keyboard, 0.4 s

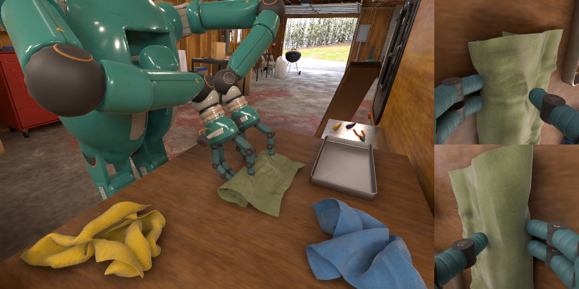R 70 302 503, 48 83 -30, -71 56 43, 38, tips 0 -27 145, 12 28 146, -12 28 146. L 140 303 614, 48 82 -31, 70 -57 -43, 45, tips 0 31 145, 12 -31 146, -12 -31 146. Base. Camera 1138, 1 41 91, 100 -3 0

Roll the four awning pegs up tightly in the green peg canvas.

R> f5 i2 j3 x14 thumb 0 7 -2 index 0 -4 0 middle 0 -5 -1 L> f5 i2 j3 x4 thumb 0 -1 0
